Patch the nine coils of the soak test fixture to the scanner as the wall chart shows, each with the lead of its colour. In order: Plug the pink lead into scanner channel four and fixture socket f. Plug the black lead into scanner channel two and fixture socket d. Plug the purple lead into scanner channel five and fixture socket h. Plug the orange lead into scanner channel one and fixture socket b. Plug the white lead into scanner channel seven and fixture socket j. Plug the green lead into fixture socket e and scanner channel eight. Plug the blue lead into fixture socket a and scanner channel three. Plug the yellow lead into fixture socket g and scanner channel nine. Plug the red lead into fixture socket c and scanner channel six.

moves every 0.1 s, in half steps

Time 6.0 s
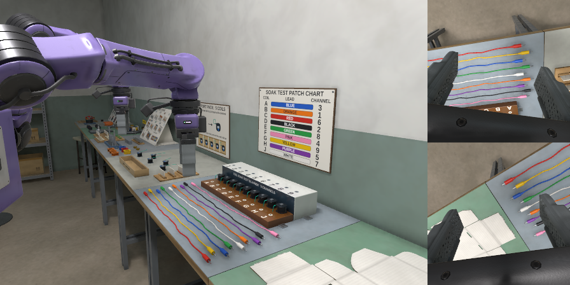C511 R485550418500600500485500599094e431494354 L418545524500600500485500599094e384469450

hold
B500500503
B501500511
B501500523
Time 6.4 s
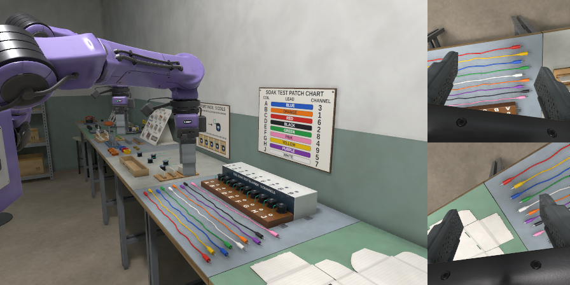C511 R485550420500600500483500599094e432494355 L416545525500600500483500599094e384469450

L499500502 B502500536
R500500504 B503500547
R497500505 L495500504 B504500558
B504500566
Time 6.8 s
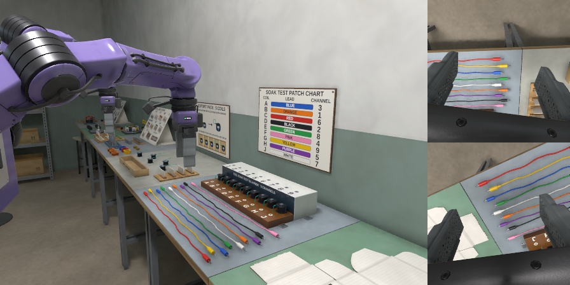C511 R482551439500600500470500595094e437494366 L399545534500600500470500595094e378469455

B504500574
B505500579
R497498501 L496500500 B505500584
B505500586
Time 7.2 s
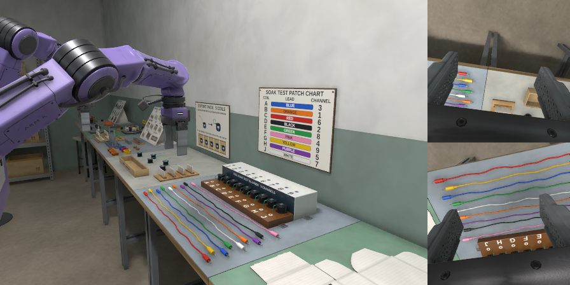C511 R471551469500600500450500586094e443495386 L369545543500600500450500586094e367469461

B505500587
B505500585
B505500582
R500500500 B505500578
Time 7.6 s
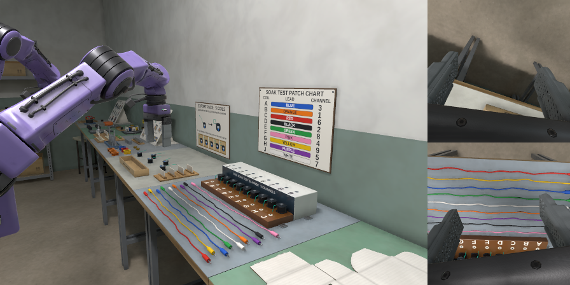C511 R452550497500600500431500573094e444494410 L337545545500600500431500573094e353469465

B505500572
B504500564
R501500498 L503500499 B503500554
B503500543
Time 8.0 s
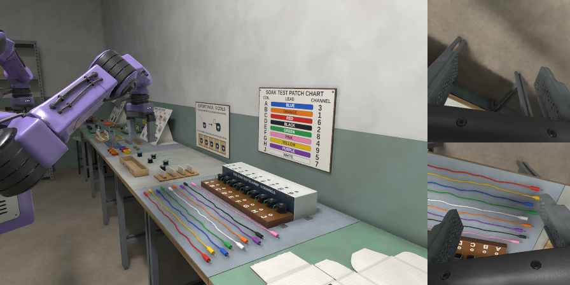C511 R437551513500600500421500561094e442495429 L315545542500600500421500561094e342469465

R502498496 B502500532
R504498497 L504498500 B501500520
R505500498 B501500508
L504498500 B507500494
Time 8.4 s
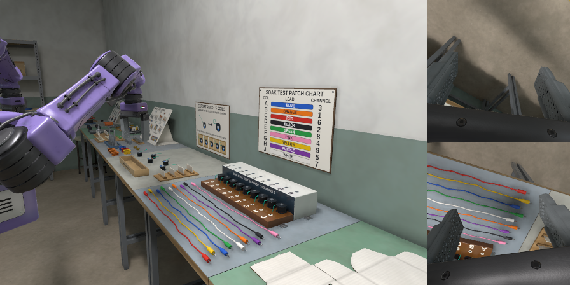C511 R430550518500600500417500556094e440494435 L306545540500600500417500556094e338469465

B518500481
B532499468
R509506505 L510502508 B544498458
R511506506 L511504508 B554498449
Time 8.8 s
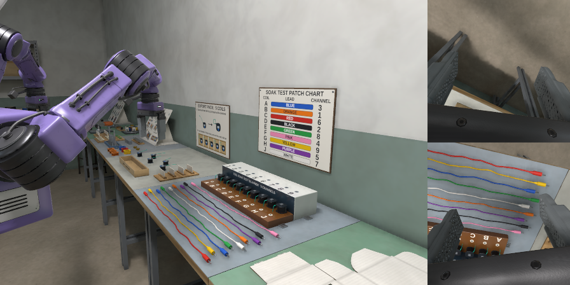C511 R449550520500600500423500563094e449494436 L328545554500600500423500563094e349469475

R508504502 B562497442
R504500497 B567496436
B571496430
L505498498 B571496431
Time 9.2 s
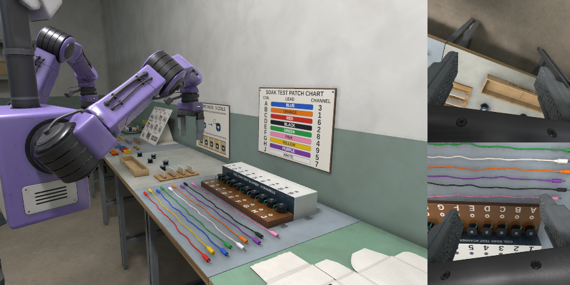C511 R486550522500600500435500576094e470494439 L373545577500600500435500576094e378469494

B570496433
B565496436
B559497443
B550497452
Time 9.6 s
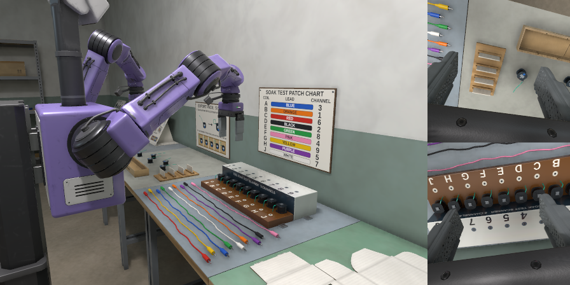C511 R521551517500600500449500586094e492494437 L420545591499600500449500586094e411469508

L493498496 B539498462
B527499474
R494496499 B514499488
R490496501 L489498499
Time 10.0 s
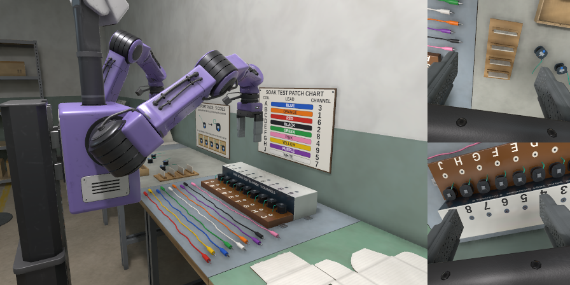C511 R534551514499600500455500589094e502494436 L438545593499600500455500589094e427469513

L489498499
hold
hold
hold
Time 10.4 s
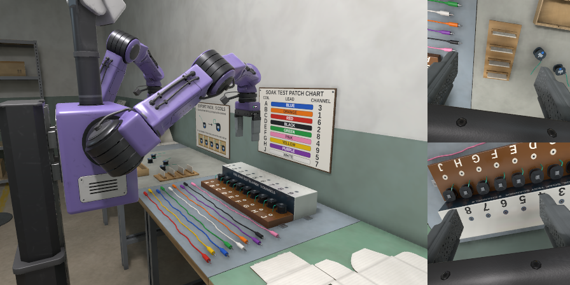C511 R533550514500600500455500589094e501494436 L436545593500600500455500589094e427469512

hold
hold
hold
B500500500
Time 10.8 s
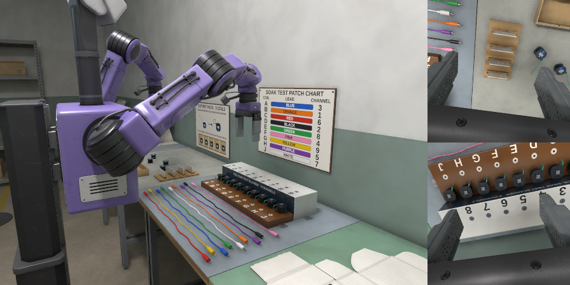C511 R533550513500600500455500589094e501494436 L436545593500600500455500589094e427469512

R503500499
R505502498497504496500
R507502495498508492500
R508502493496514486500
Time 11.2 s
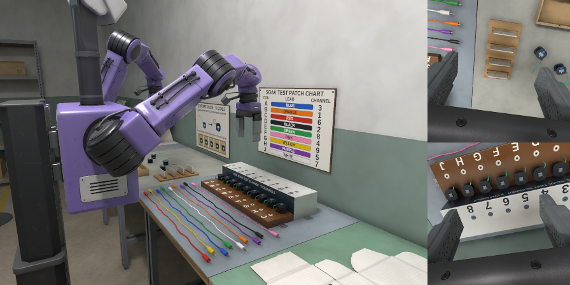C511 R534551513502600499457502590094e501494436 L436545593500600500455500589094e427469512

R512500491496518482500
R517500489495524477500e496490495
R523498487496528470500e494488494
R527496488497532464500e494488494
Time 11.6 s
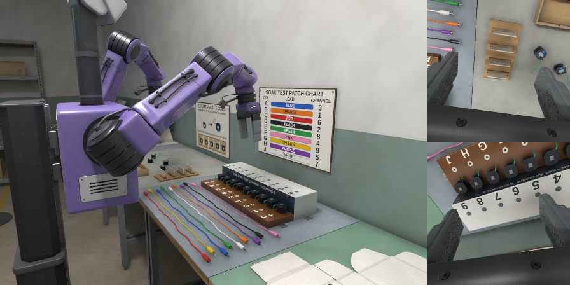C511 R537551511514599496469509595094e500493435 L436545593500600500455500589094e427469512

R530494487500536459500e490484492
R535490487504538455500e488480493
R536484488509540450500e486478492
R540478490514540446500e484476491
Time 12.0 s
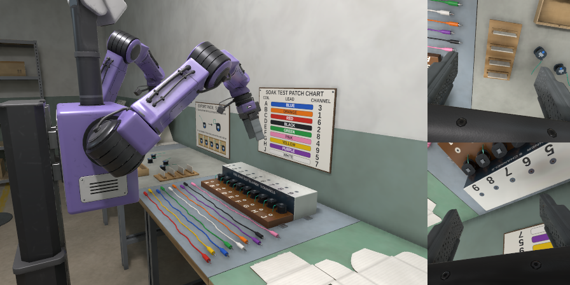C511 R542549510536593492492512599094e499490434 L436545593500600500455500589094e427469512

R541470495519538440500e482474490
R545462502528534436500e482474488
R543454510537528433500e480472487
R540446519545520431500e479472484
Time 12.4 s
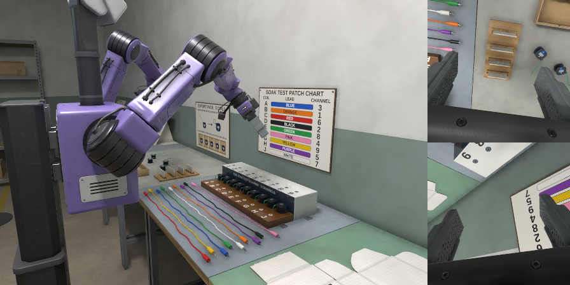C511 R549544510564577495512497599094e496486432 L436545593500600500455500589094e427469512

R533436532552510430500e477470483
R523432542559498434500e477468480
R506430556565484440500e475468479
R486430567566466447500e475466475
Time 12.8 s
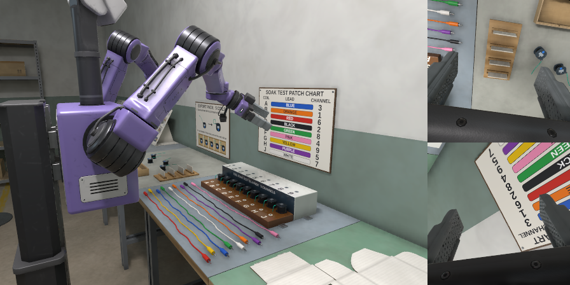C511 R552533516587548515504464593094e492481430 L436545593500600500455500589094e427469512

R463438587557440454500e475468470
R445456595535414462500e480470466
R431484592504398468500e488476464
R426516573475392470500e494482460
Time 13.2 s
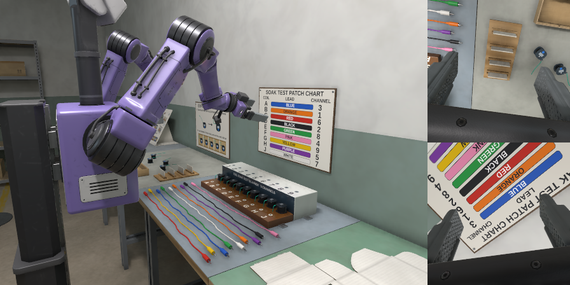C511 R545526531578524558458452577094e489477425 L436545593500600500455500589094e427469512

R419548547454394472500e501486462
R416578516438398475500e503490461
R414604482428404477500e503490461
R418622446422410480500e503492461
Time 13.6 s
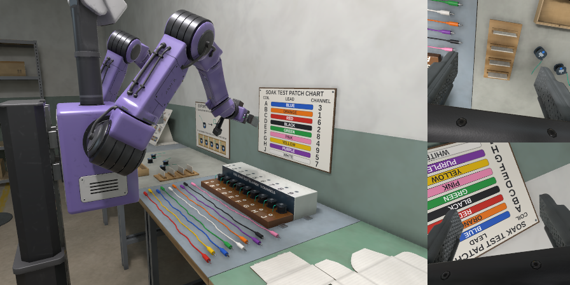C511 R533536534548535581421478556094e489475420 L436545593500600500455500589094e427469512

R427634412417416482500
R440638380413422484500e501494464
R455638354409428487500e500494466
R470630331408436488500e502496467
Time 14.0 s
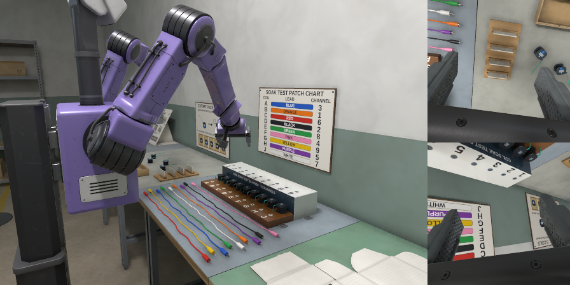C511 R522559516515571569401506516094e489473414 L436545593500600500455500589094e427469512

R486618314407444487500e500496470
R500600306409450487500e499496472
R510580303411454488500e498496474
R521560304415460488500e499496477
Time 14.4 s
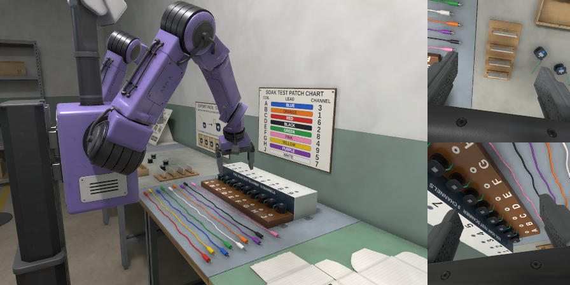C511 R521574487507595532402512484094e489473409 L436545593500600500455500589094e427469512

R527542310418464487500e498496478
R534524322425470486500e499496481
R535512337430472487500e498498483
R536500356436476488500e499500486
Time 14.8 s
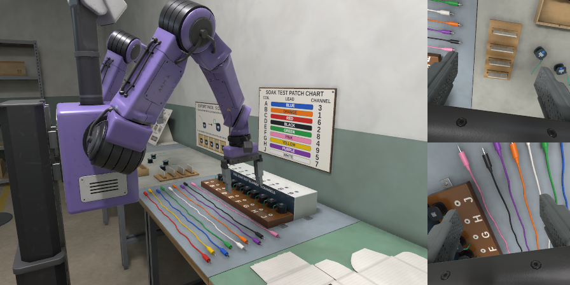C511 R525579459511599494407508464094e489472405 L436545593500600500455500589094e427469512

R534494372444480490500e500500488
R532488392453484490500e499500490
R528486412459488491500e499498493
R522486430467490493500e498500495
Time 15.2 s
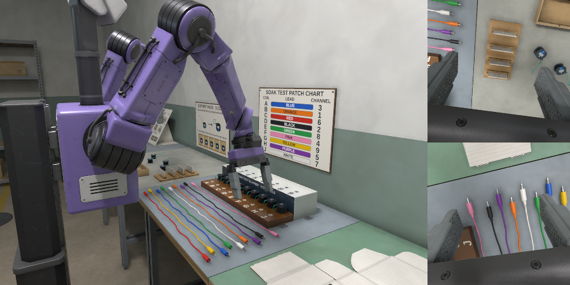C511 R530577444517595473411503455094e488472402 L436545593500600500455500589094e427469512

R516488450475492495500e499500497
R510492469484494496500e498500499
Re500498500
R501498494
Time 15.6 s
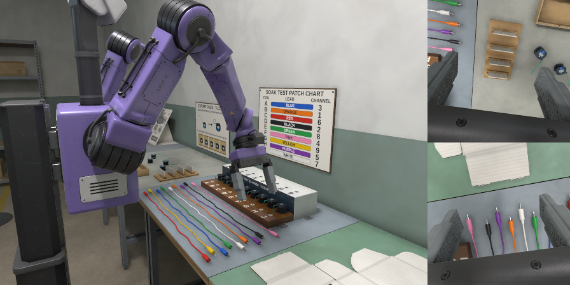C511 R532576437521591463413500452094e488472402 L436545593500600500455500589094e427469512

hold
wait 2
Le487494502
Le465484510
Le443476517
